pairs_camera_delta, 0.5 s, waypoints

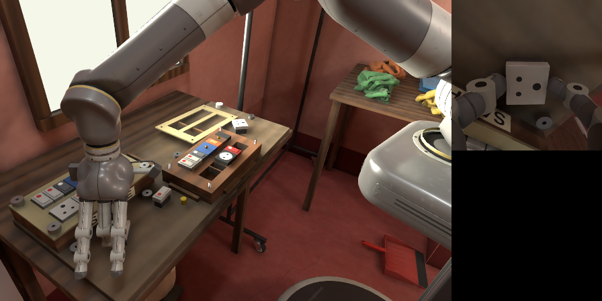R -234 159 641, -6 87 49, 9 49 -87, 43, tips 0 -34 176, 30 121 160, 0 32 178, -30 122 160. Camera 566, 7 -82 -57

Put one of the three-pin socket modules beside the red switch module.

position x=+4 y=-13 z=-4 rotation rx=-0.1 ry=+1.0 rz=+0.7 grip=-18 thumb thumb_x=+0 thumb_y=+20 thumb_z=-6 index index_x=+0 index_y=-12 index_z=+9 middle middle_x=+0 middle_y=-30 middle_z=-10 ring ring_x=+0 ring_y=-12 ring_z=+9
